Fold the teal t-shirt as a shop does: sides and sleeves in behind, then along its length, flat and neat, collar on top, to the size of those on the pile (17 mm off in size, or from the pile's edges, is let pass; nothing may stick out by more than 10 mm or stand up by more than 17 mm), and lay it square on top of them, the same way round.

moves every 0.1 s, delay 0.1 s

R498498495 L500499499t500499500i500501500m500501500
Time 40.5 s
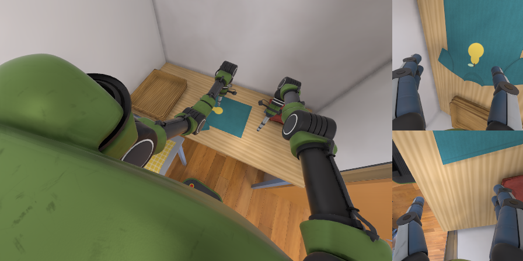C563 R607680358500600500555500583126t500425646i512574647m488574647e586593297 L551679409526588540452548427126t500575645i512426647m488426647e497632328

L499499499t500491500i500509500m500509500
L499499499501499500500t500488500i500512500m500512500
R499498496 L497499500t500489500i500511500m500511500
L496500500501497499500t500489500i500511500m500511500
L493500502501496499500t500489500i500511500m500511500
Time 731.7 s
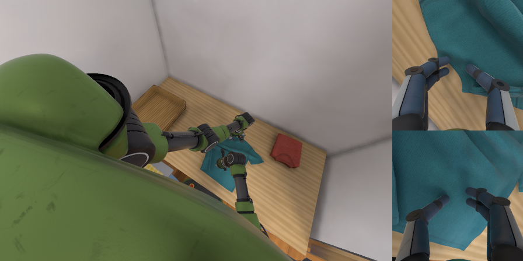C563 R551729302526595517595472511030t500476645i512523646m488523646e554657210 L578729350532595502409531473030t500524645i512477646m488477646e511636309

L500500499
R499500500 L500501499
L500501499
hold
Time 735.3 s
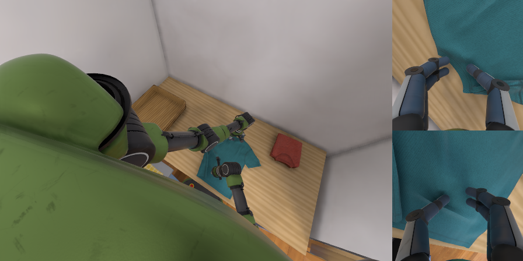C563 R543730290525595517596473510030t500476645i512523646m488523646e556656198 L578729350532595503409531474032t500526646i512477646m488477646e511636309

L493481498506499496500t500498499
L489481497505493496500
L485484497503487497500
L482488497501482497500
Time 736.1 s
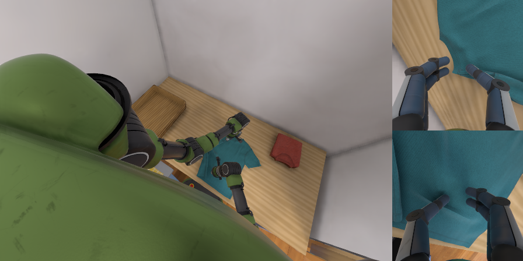C563 R543730290525595517596473511030t500476646i512523646m488523646e556656199 L569720349534592519422539452031t500524645i512477646m488477646e495648298

L475496496500480497500
L476496496500479497500
L476496496500479498500
L477496496500479498500
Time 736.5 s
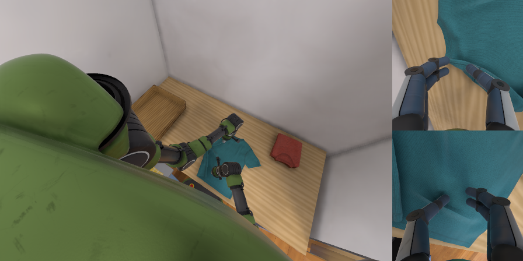C563 R543730290525595517596473511030t500476646i512523646m488523646e556656199 L561718348532591527437542434031t500524645i512477646m488477646e486652294

Rt500488502 L477496496500480498500
L478496496500480497500
L478497496499480497500
L480498495496480498500
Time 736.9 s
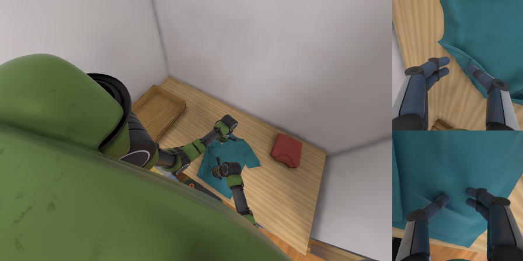C563 R543730290525595517596473511030t500476645i512523646m488523646e556656199 L553717347527590534456543421031t500524645i512477646m488477646e479655289

L481498495494481499500
L482499495493481499500
L483499495492481499500
L484499494492481499500
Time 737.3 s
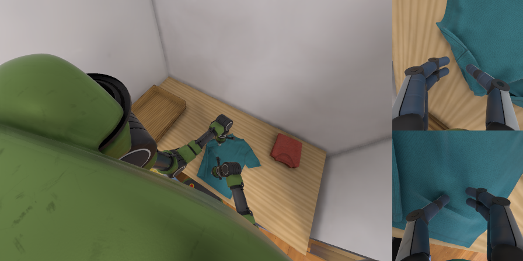C563 R543730291525595517596473511030t500476645i512523646m488523646e556656199 L546717346520592534477538410031t500524645i512477646m488477646e474656286

L484499494492481499500
L483500494492481499500
L483499495492481499500
L483499495492481499500
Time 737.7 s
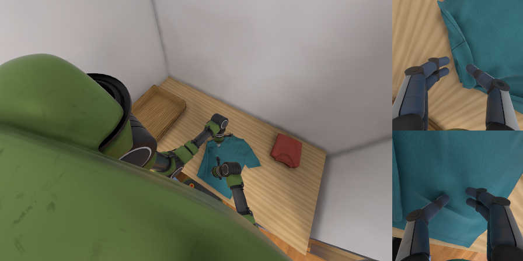C563 R543730291525595517596473511030t500476645i512523646m488523646e556656199 L540717344514595528499529404031t500524645i512477646m488477646e471656285

L484500494492481499500
L484500494493481499500
Rt500487502 L484499494493481499500
L483499494492481499500
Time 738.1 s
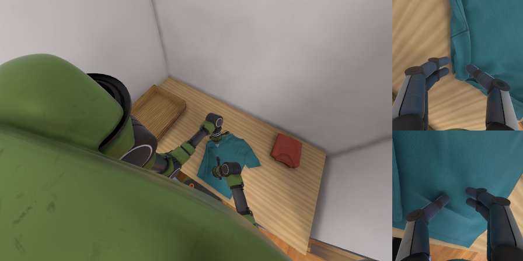C563 R543730290525595517596473511030t500476645i512523646m488523646e556656199 L535717342509597522522520404031t500524645i512477646m488477646e469657283

L483499495492481499500
L483500495492482499500
L484500495493482499500
L487500495494485499500
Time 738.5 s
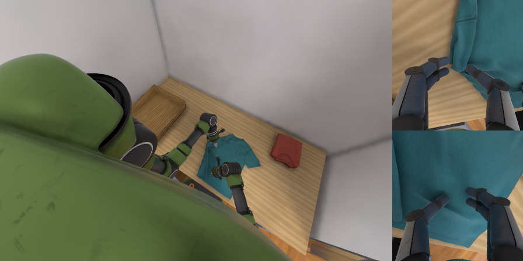C563 R543730291525595517596473511030t500476645i512523646m488523646e556656199 L529717340506599514543510410031t500524645i512477646m488477646e466657280

L489499496495488499500
L493500497497492499500
L495500498
L498500499500498500500
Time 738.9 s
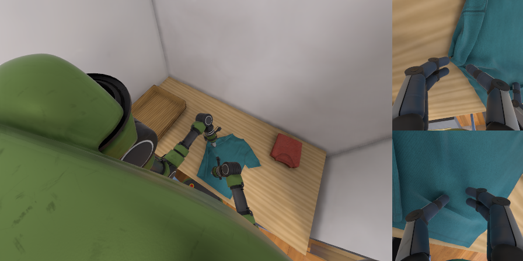C563 R543730291525595517596473511030t500476645i512523646m488523646e556656199 L526717339505599509555505417031t500524645i512477646m488477646e464657278

L499499499500499500500
Rt500488502
Rt500489503
L499500500
Lt500497500i500503500m500503500
L501501499500501501500t500496499i500503499m500503499
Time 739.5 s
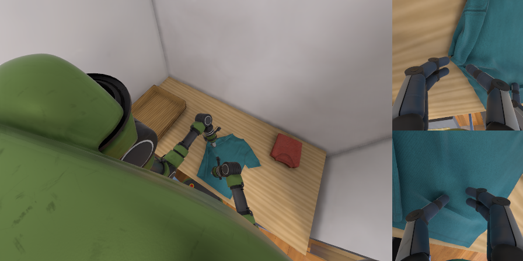C563 R543730291525595517596473511030t500476646i512523646m488523646e556656199 L525717339505599509557504418031t500524645i512477646m488477646e463657277

L503502499501501502500t500498500i500503500m500503500
L506504498503503504500t500496499i500503499m500503499
L510507497505505505500t500491497i500507498m500507498
Rt500488502 L513509496506506507500t500499500i500501500m500501500
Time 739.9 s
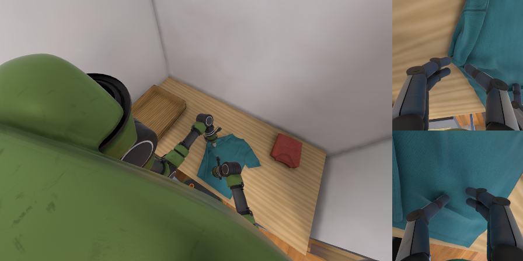C563 R543730291525595517596473511030t500476646i512523646m488523646e556656199 L526717339503599510555507417024t500521645i512480646m488480646e464657278

L515511495507507508500t500497500i500503500m500503500
L516511495507507508500t500505503i500496502m500497502
L516511495507507508500t500504501i500497501
R500504498 L514512496506506507500m500497501
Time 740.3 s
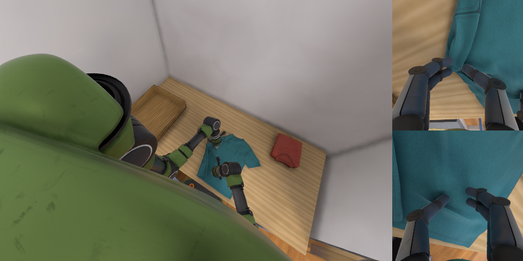C563 R543730291525595517596473511030t500476646i512523646m488523646e556656199 L531721337495598518547518414018t500517645i512483646m488483646e466657280

L511513496505505506500
L506515499503503504500
Rt500489502 L502516501
L498513504
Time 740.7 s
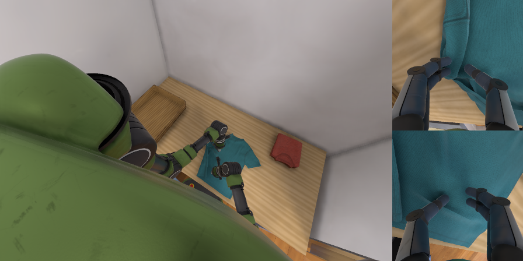C563 R543730290525595517596473511031t500475646i512523646m488523646e556656199 L535726336489596525540527412024t500521645i512480646m488480647e469657282

R499504498 L496508508
L496503508
Rt500490502 L497501506
hold
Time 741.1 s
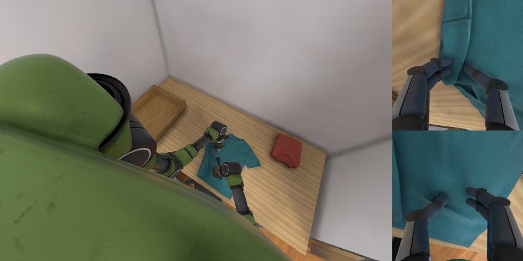C563 R543730290525595517596473511031t500475646i512523646m488523646e556656199 L534729339488596525540527412024t500521645i512480646m488480647e471656283

hold
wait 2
R499503498 L498500501t500497500i500504500m500505500
L498499502t500496500i500505500
R500502498 L498499502m500505500
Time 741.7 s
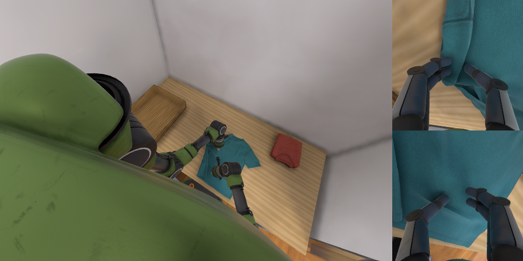C563 R543730290525595517596473511031t500475646i512523646m488523646e556656199 L534730340488596525540527412023t500521645i512481646m488481647e471656284

Rt500491501 L498498502t500496500i500505500m500505500
L498499502t500496500i500505500m500505500
Rt500493501 L498499502t500496500i500505500m500505500
Lt500496500i500505500m500506500
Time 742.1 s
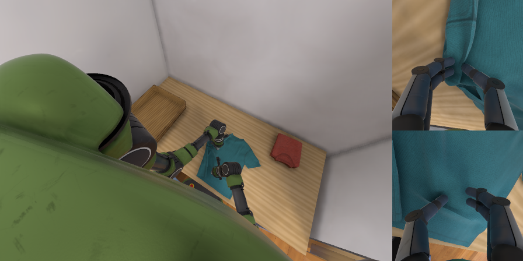C563 R543729290526595517596472511033t500473646i512523646m488523646e556656199 L534729340489596525540527412012t500516645i512487647m488487647e471656284

Rt500495501 L499499501t500496500i500505500m500506500
Lt500496500i500505500m500506500
Rt500496501 Lt500496501i500505500m500506500
Lt500496501i500505500m500506500
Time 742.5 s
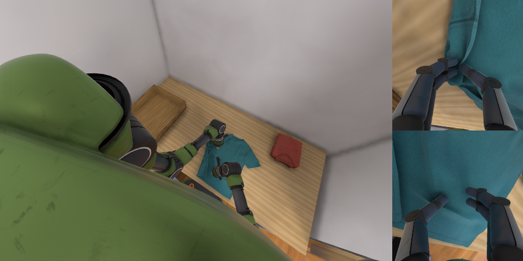C563 R543730290526595517596472511033t500473646i512523646m488523646e556656199 L533729341488596525540527412001t500511645i512492647m488494647e471656284

Rt500497501 Lt500495500i500505500
Lt500493499i500505499m500504499
Rt500498501 Lt500492499
Lt500493497i500505498m500507497
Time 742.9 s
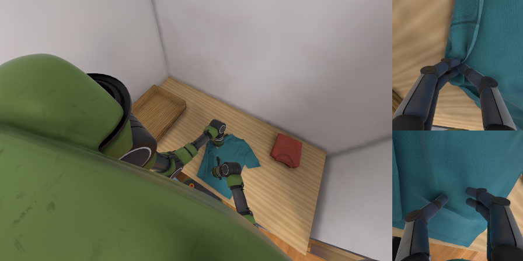C563 R543730290526595517596472511032t500474646i512523646m488523646e556656199 L533729341488596525540527412000t500508647i512496647m488496648e471656284

Lt500484491i500513494m500514493
Rt500498501 Lt500476486i500519490m500520489
Rt500499501 Lt500475485i500520489m500522488
Lt500478487
Lm500518490
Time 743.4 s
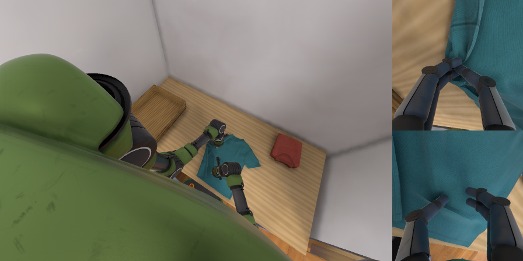C563 R543730290525595517596473511031t500475646i512523646m488523646e556656199 L533729341488596525540527412000t500502644i512499646m488500646e471656284

Rt500499501 Lt500481488
hold
Rt500499501 L500500500
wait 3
Rt500499500
hold
L499499499501501500500
R500502499 L499497500
L498494501501502500500
L498491503501503500500
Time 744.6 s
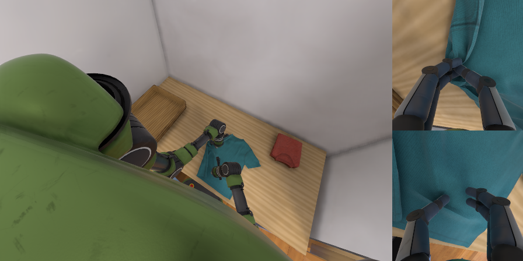C563 R543730290525595517596473511030t500476646i512523646m488523646e556656199 L533729341489596525539528412000t500502644i512499646m488500646e471656284

Rt500498500 L497487505502504501500
L496485507502505501500
L495485510502505501500
L494488512502506501500
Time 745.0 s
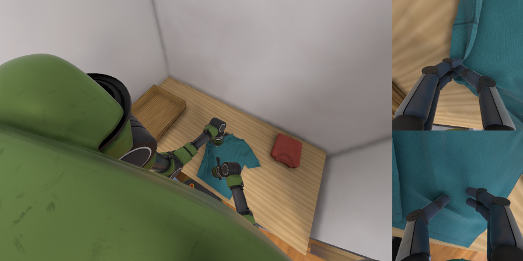C563 R543730290526595517596472511030t500476645i512523646m488523646e556656199 L532724344489595528534530411000t500502644i512499646m488500646e471656284

Rt500497501 L493492515502506500500
L492496517501507500500
L491499519501507500500
L491501519501507501500
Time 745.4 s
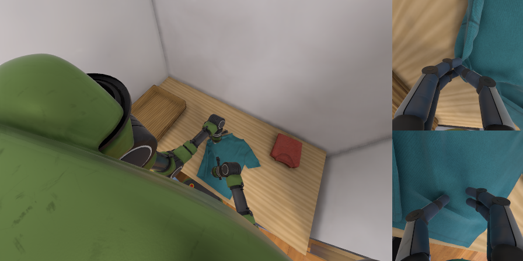C563 R543730290526595517596472511030t500476645i512523646m488523646e556656199 L530722348491595530528531409000t500502644i512499646m488500646e471656285

L490503519501506501500
L491504518501506501500
L490506517500506500500
L490508516500506500500
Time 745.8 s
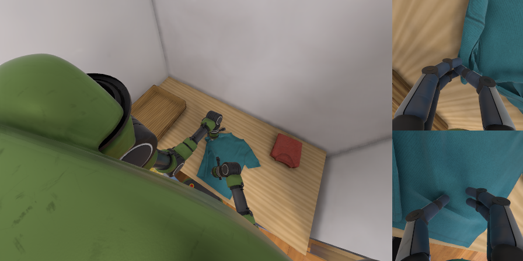C563 R543730290526595517596472511030t500476645i512523646m488523646e556656198 L527723355493595531521532408000t500502644i512499646m488500646e472656288

L490509516500506500500
L490510515500506500500
Rt500497501 L491509513499505500500
Rt500497502 L492508510499504500500
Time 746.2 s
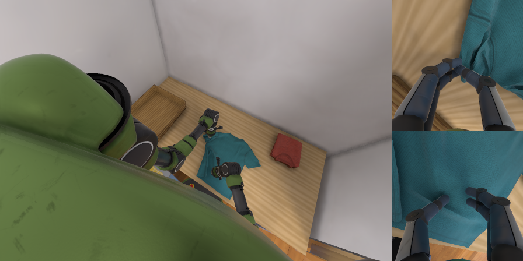C563 R543730290526595517596472511030t500476645i512523646m488523646e556656198 L524726361495595532514532406000t500502644i512499646m488500646e474655291

L495505507
L497503503500502500500
hold
hold
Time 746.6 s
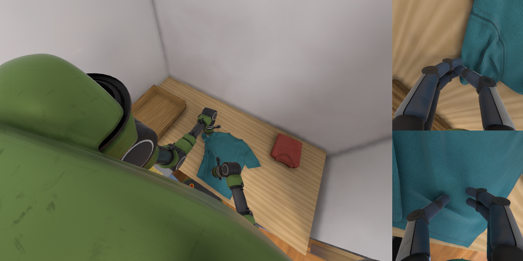C563 R543730290526595517596472511029t500476646i512523646m488523646e556656198 L522728364497595531510531405000t500502644i512499646m488500646e474655293

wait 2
R500501499t500500501 L500498500t500482489i500517491
R500499499t500499500i500499500m500498500 L500496500t500492494i500507495m500507495
R500494499 L499491499t500511500i500489500m500489500
R499489499t500499499i500499500 L499487499t500524502i500479501m500475501
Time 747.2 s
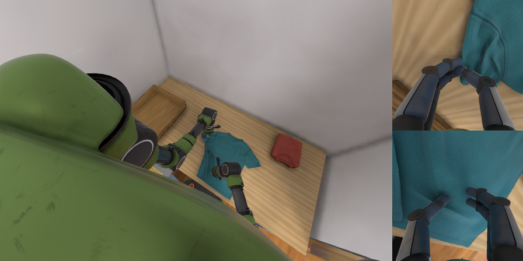C563 R543730290526595517596472511029t500477646i512523646m488523646e556656198 L522728364497595531510531405000t500502644i512499646m488500646e474655293

R497484499500501500500t500501499 L498483498500498499500i500482501m500479501
R495483499500501501500 L498483498499495498500t500517502i500481501m500482501
R493485499499502502500t500501500 L497485498498490496500
R492489498499502503500 L496488498496485495500i500493500m500495500
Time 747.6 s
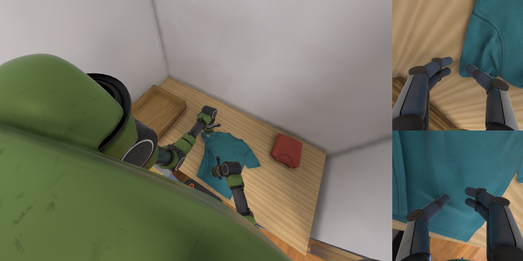C563 R542725290526595516596473510028t500477645i512522646m488521646e556656198 L521723364497595531512531406028t500525646i512480646m488478647e473655292

R490492498498502503500 L495492497495483494500
R489495498498503503500 L495494497495482494500
R488496498498503503500 L495496497496482494500
R487497498498503503500 L495496497496482494500
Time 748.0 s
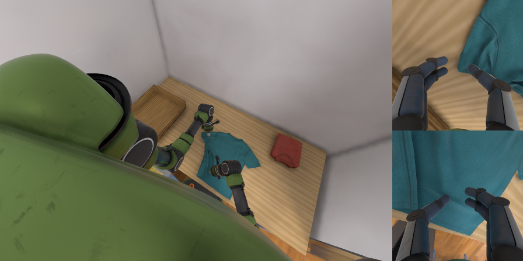C563 R538722289522597513597476507027t500477645i512522646m488521646e557656198 L520720363498597524534523409037t500528646i512473646m488474647e471655291

R487496498498503503500 L494496496495482493500
R487496498498503503500 L494496496495482493500
R488497498499503504500 L494496497496481493500
R488497498499503504500 L494497496496481494500
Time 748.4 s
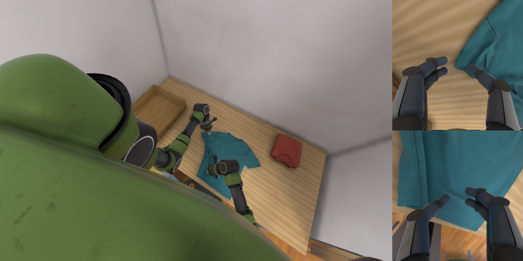C563 R534721289520597511598480505027t500477645i512522646m488521646e557656199 L518719362501598519553516416037t500528646i512473646m488473647e469656290

R488497498499503503500 L494497496496482494500
R488497498498503503500 L495497496495482494500
R489498498498503503500 L495497497496482494500
R489499498498503504500 L496498497496481496500
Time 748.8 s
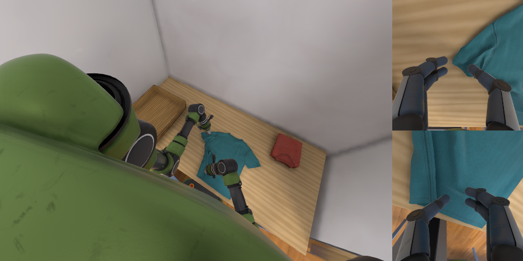C563 R530720288516598509599484502027t500477645i512522646m488521646e557656200 L517718361504599515571507430037t500528646i512473646m488473647e467656287

R490499498498502504500 L496499497496481498500
R490500498498502504500 L497500496496481499500
R491500499499503504500 L497501496497481500500
R491500499499503504500 L498501496497480500500
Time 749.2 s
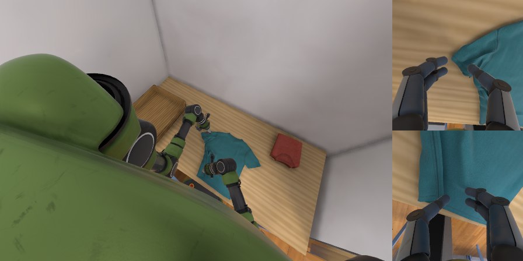C563 R526720288512599505599488499027t500477645i512522646m488521646e557656201 L515718360505599510585501448037t500528646i512473646m488473647e466657284

R491500499499503504500 L498500497497480500500
R491500499498503504500 L498500497497480500500
R492501499498503504500 L498501497497481500500
R491501499498503504500 L498501496497481500500
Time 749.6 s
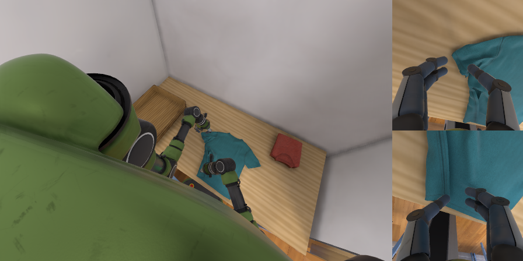C563 R523720288508600504600493495027t500477645i512522646m488521646e557656202 L514718359502600507595500470037t500528646i512473646m488473647e464657281

R491501499499503504500 L498501497496481500500
R491500499499503503500 L497500497496481501500
R492500499499502503500 L497500497497483501500
R494500499499502503500 L498500497498485501500
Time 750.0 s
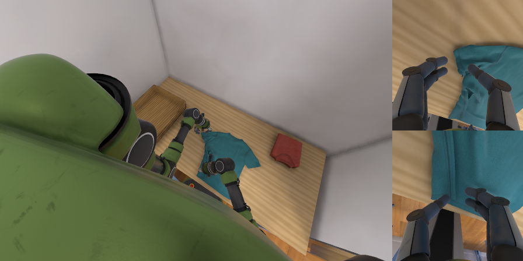C563 R520720288503600501600497492027t500477645i512522646m488521646e557656202 L514719359501600502600499492037t500528646i512473646m488473647e463657279

R496500499 L499500497499490500500
R497500499 L499500498499494500500
hold
L500500499500499500500
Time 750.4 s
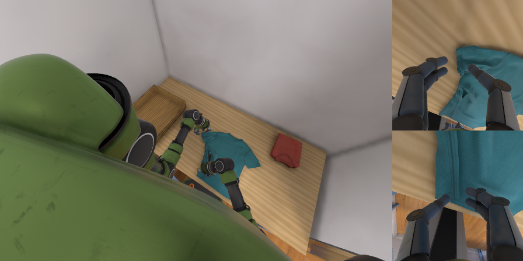C563 R518720288501600500599499490027t500477645i512522646m488521646e557656203 L513719358500600500600500507037t500528646i512473646m488473647e463657277

hold
L500499499
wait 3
R500501498500501500500 L500501499
R499502498 L500503499
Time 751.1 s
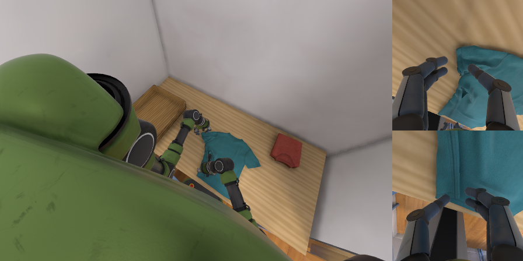C563 R518720288500600500599500490027t500477645i512522646m488521646e557656203 L513719358500600500600500508037t500528646i512473646m488473647e463657277

R497506497500502500500 L501507500
R496508496500504500500 L501511500
R495510496500505501500 L502514500
R496511496500505501500 L502514500
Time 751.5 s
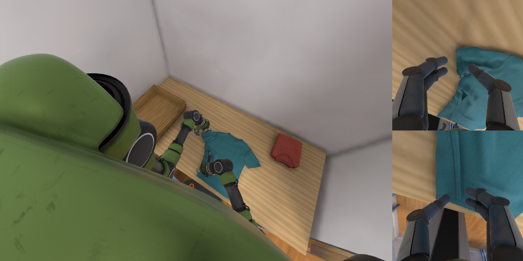C563 R517723287500600500599500487027t500477645i512522646m488521646e558656202 L513722358500600500600500508037t500528646i512473646m488473647e463657277

R497512497 L501514499
R498513497500502500500 L500514499
R499513498 L500515499
R499512499 L500514499
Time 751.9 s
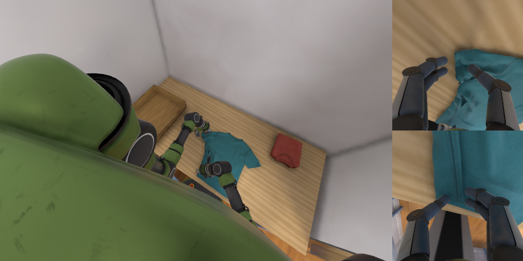C563 R516727286500600500599500483027t500477645i512522646m488521646e558656202 L514727358500600500600500508037t500528646i512473646m488473647e463657278

R499509499 L500511499
R499506500 L500507499
R500503499 L500503499
hold
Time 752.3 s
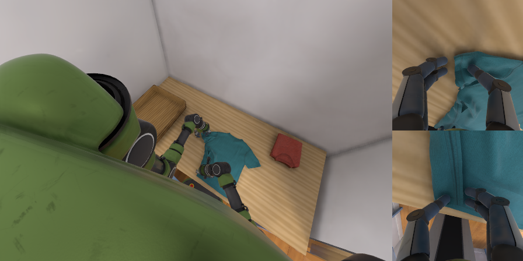C563 R516730286500600500598500483027t500477645i512522646m488521646e558656202 L514731358500600500600500508037t500528646i512473646m488473647e464657279

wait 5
R500500500
hold
hold
R500500499
hold
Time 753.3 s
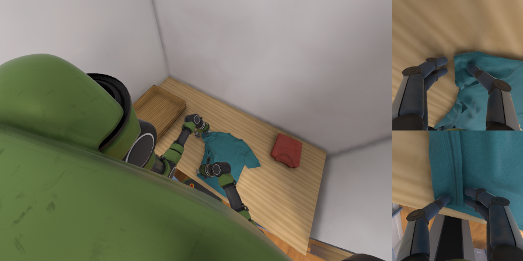C563 R516731287500600500598500483027t500477645i512522646m488521646e558656203 L514731358500600500600500508037t500528646i512473646m488473647e464657279

hold
L500500499
L500501499
L499502499
L499503499
Rt500501500 L499503499t500501500
hold
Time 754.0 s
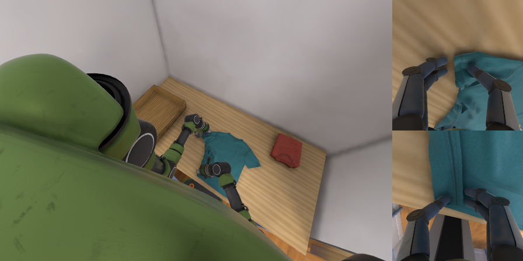C563 R516731287500600500598500483027t500477645i512522646m488521646e558656203 L514732358500600500600500508037t500527645i512473646m488473647e464657279

L499503499
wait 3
R499500500t500505500i500496500m500496500 L500503499t500496500i500505500m500505500
R498500500 L501502499
Rt500505500i500495500m500496500 Li500505500m500506500
R498500500t500505500i500495500m500496500 L501502499t500496500i500505500m500506500
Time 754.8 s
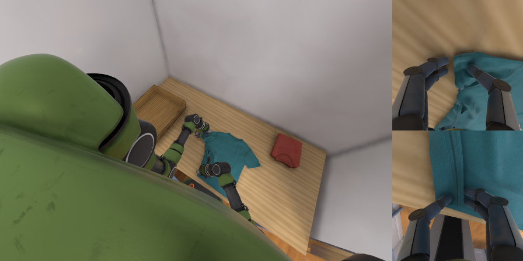C563 R516731287500600500598500483021t500481645i512519646m488519646e558656203 L514732359501600500600499508032t500526645i512476646m488476647e464657280

R498499500t500505500m500496500 Lt500496500i500505500m500506500
R497499499t500505500i500495500m500496500 L500502499i500505500m500506500
Rt500505500i500495500m500496500 L500502499t500496501i500505500m500506500
R498500499t500505500i500495500m500496500 Li500505500m500506500
